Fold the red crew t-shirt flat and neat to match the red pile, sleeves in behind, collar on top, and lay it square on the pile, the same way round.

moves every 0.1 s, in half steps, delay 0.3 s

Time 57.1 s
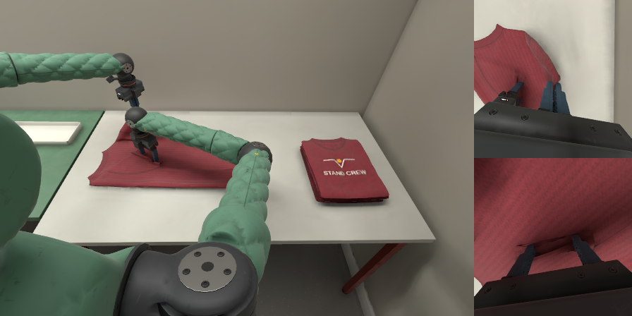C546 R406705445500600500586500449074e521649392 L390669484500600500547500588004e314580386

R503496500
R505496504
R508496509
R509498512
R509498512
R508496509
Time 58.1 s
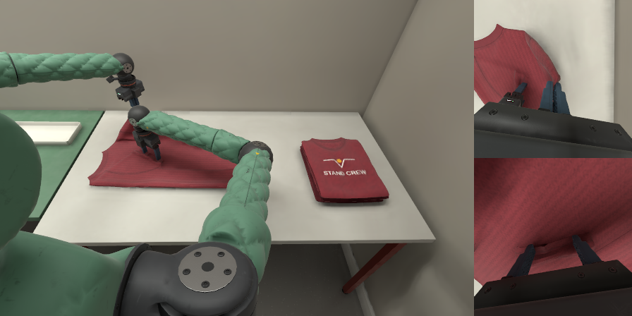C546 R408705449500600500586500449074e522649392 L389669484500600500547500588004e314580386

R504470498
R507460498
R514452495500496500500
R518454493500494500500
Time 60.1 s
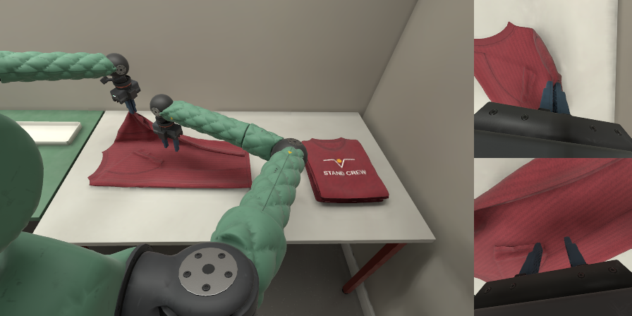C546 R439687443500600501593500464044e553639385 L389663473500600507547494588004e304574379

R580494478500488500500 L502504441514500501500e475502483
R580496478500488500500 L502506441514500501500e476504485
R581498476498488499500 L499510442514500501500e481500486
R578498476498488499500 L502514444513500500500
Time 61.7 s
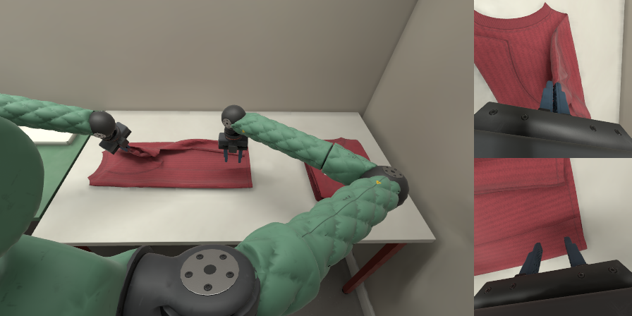C546 R507686423499600500600501499044e605627343 L391683432498589545547461579004e285580365

R516496492 L499534482509500502500
R505496496 L498532489507500500500e507526510
L499526494506500499500e512522511
L498520496506500499500e508518509
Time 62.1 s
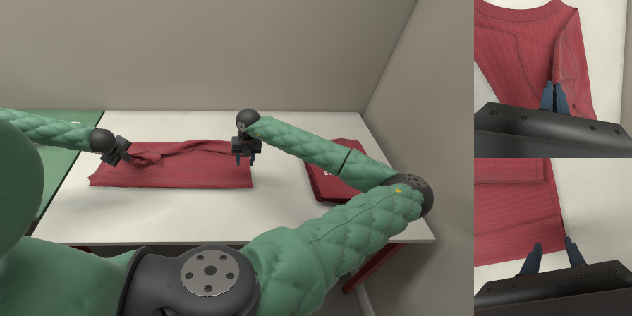C546 R515686420499600500600501503044e610624337 L391691427498586551547456576004e284588366

R497496498501498498500 L498516496
L498510496503500500500
R498496499500500500500 L500508497503500500500
L498504499503500500500
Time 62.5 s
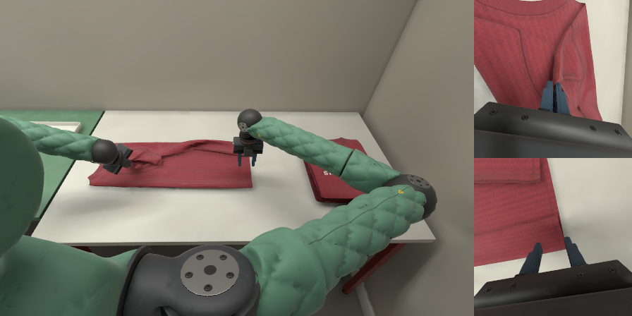C546 R515686420499600500600501503044e610624337 L391697427498584554547453574004e285591367

hold
hold
hold
hold
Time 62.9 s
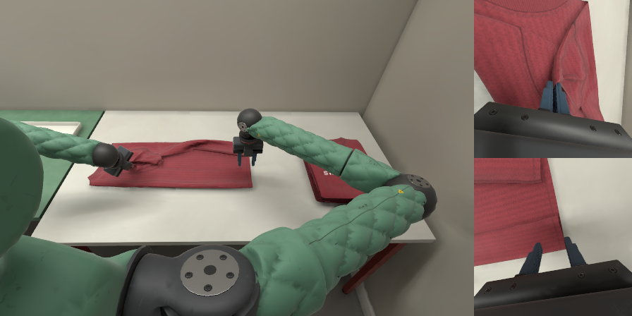C546 R515686420499600500600501503044e610624337 L391699427498583556547452574004e285592367

R497498498
R495498496
hold
R497496498
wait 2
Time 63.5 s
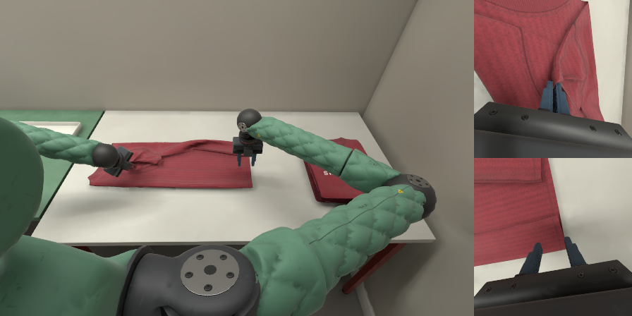C546 R515686420499600500600501503044e610624337 L391699427498583556547452574004e285592367

R496498509500500500460
R494502521500500500460
R491508538500500500460
R491512551501500498477
R489514562
R489518564
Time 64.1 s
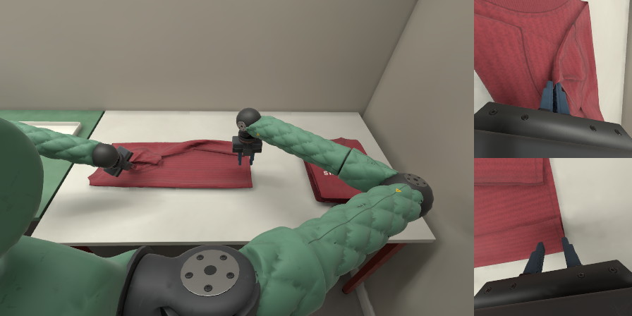C546 R514687423499600500600501504013e608625340 L391699427498583556547452574004e285592367

R489520562
R491522558
R491522558
R491524558
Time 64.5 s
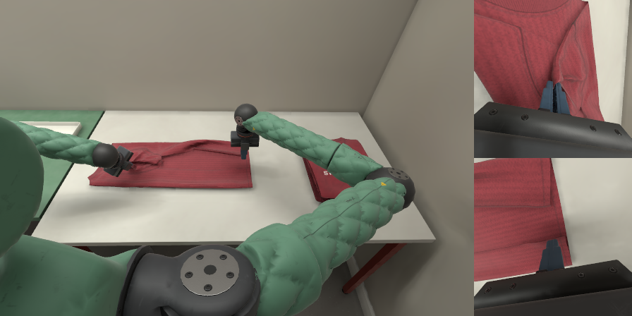C546 R512692438500600500600500504000e601629349 L391699427498583556547452574004e285592367

R493526550
R496530535
R496532519
R498528506
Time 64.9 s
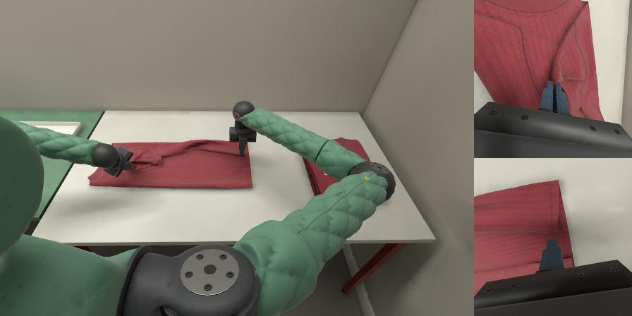C546 R511697449500600500600500503000e594632356 L391699427498583556547452574004e285592367

R498522499e486508512
R498514496
R498504499
R498500499
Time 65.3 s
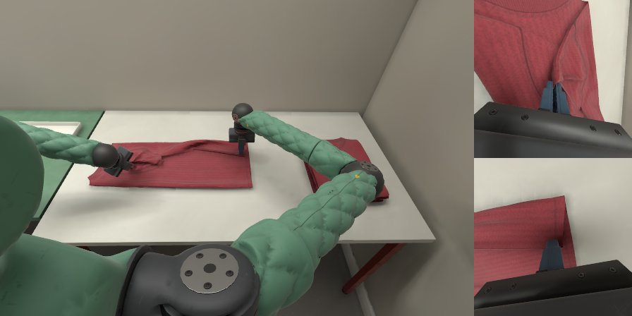C546 R510703453500600500600500503000e592634357 L391699427498583556547452574004e285592367

hold
hold
hold
R502496497
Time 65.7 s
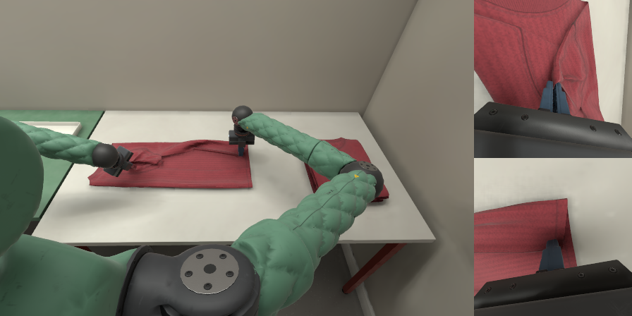C546 R510705453500600500600500504000e592634357 L391699427498583556547452574004e285592367

R505496496
R508498496
R511498496
R515496496
R516496495
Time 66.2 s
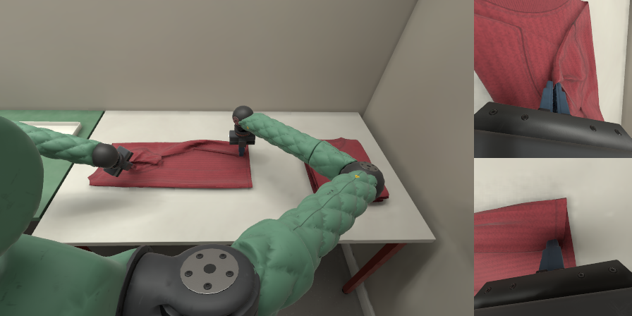C546 R511705453500600500600500504000e593634357 L391699427498583556547452574004e285592367

R516498495
R514498495
R511496496
R507496498
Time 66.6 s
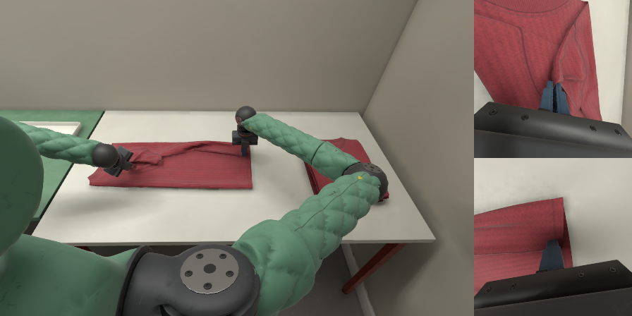C546 R515705452500600500600500504000e595634355 L391699427498583556547452574004e285592367

hold
hold
hold
hold
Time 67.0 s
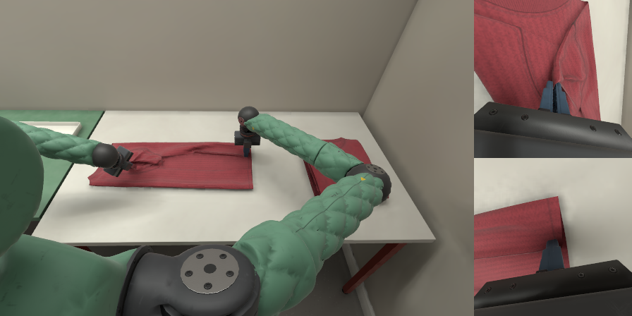C546 R516705452500600500600500503000e595633354 L391699427498583556547452574004e285592367

hold
R501498496
R503498492
R506496489
R506496489
R507498490
R506498492
hold
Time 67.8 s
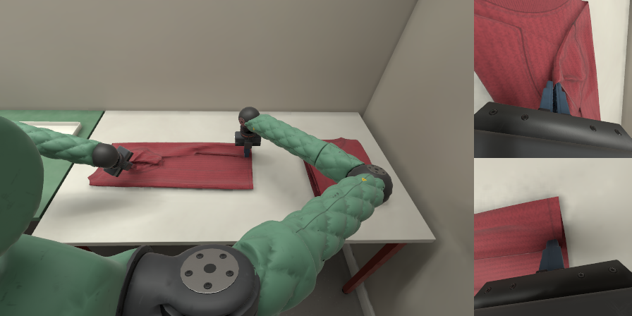C546 R517705451500600500600500504000e597633353 L391699427498583556547452574004e285592367

hold
hold
hold
R500492497500500500540 L500498497500500500526
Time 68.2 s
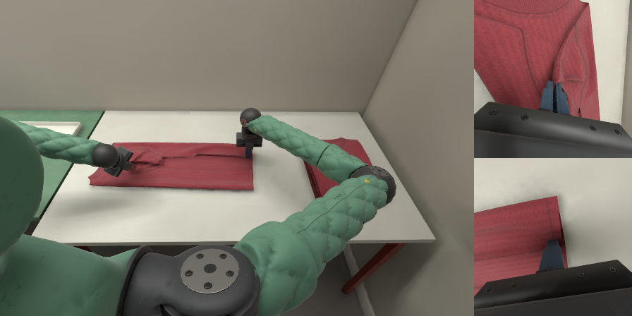C546 R518705450500600500600500504000e597633352 L391699427498583556547452574004e285592367

R500486497500500500540
R498476499500500500540
R497470498500500500523 L498496496
R498468496 L495486486498500499500
R498468496 L494474478496500499500
R496466492 L497464478489504502500
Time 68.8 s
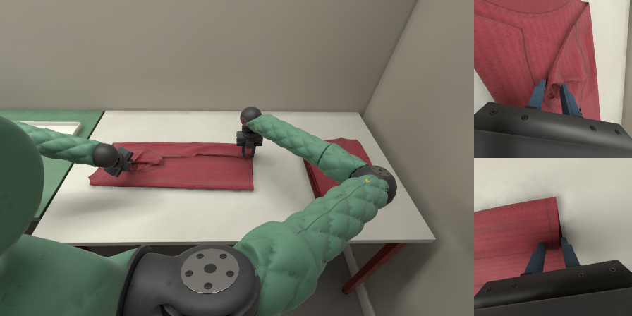C546 R518702450500600500600500503044e598632352 L391699426498583555547452574030e285592367

R495466486 L499458482483508502500
R497468480 L501458488479510504500
R498470476 L504462491476512505500
R496474472 L509468492476514505500
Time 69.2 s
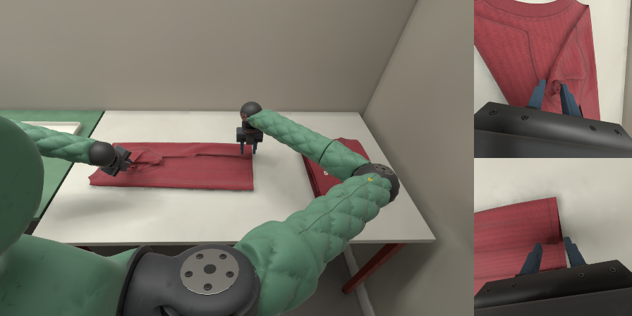C546 R518696449500600500600500504044e599630351 L390693423499586551549456575030e283587365

R493474470 L512470491475514503500e526460515
R493476467 L512478491476512505500
R494478468 L512482491478512503500
R495484474 L510490490482510504500
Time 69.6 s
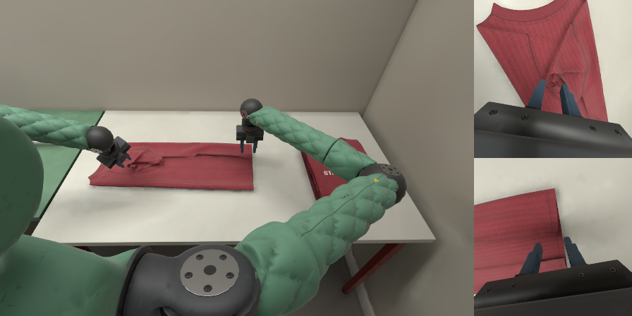C546 R518691444500600500600500504044e602628348 L392686421500593536557470577030e285577365

R494490481 L508492493488506503500
R497494490
hold
hold
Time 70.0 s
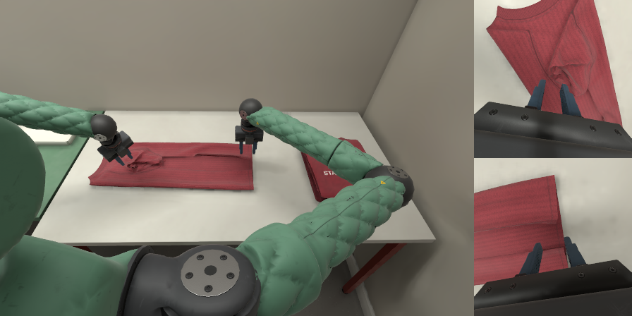C546 R517687438500600500600500503044e604627346 L395683420499598522564484575030e289573368

L498498503502508501480
L498500509503514502500
L499500514508522503500
L500502517511528506500
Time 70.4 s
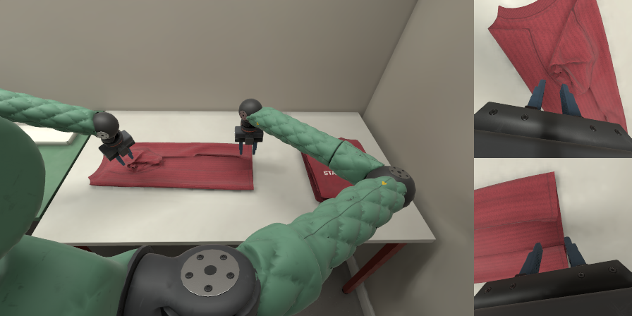C546 R517687438500600500600500503044e604627346 L395683420499598521564485575030e289573368

L500502520512532507500e510500510
L499504522512532507500e514496511
L500506520514532505500e507506508
L501508518512534507500e495528504
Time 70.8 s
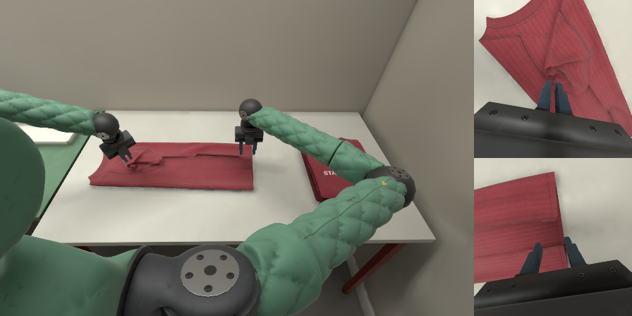C546 R517687438500600500600500503044e604626346 L395684423500596526577483562009e290573369

L500508517512534507500e493542502
L500510517512534507500e493534502
R497496498 L501510516512532507500e501520506
L502510514512530507500e508508509
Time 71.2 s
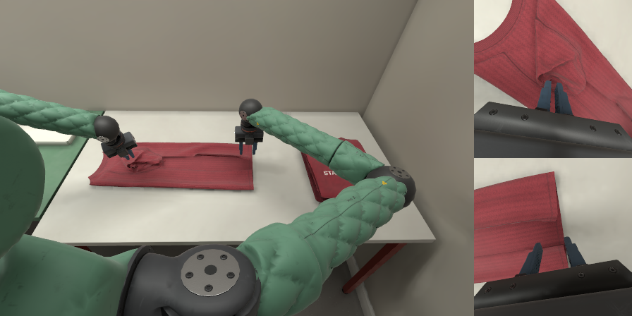C546 R517687438500600500600500503044e604627346 L395686428502594534590483540009e289576368

L503514512511530508500e512512511
L503514512511528508500e504528508
L502518511513526510500e496544505
L500524510513526510500e498540506
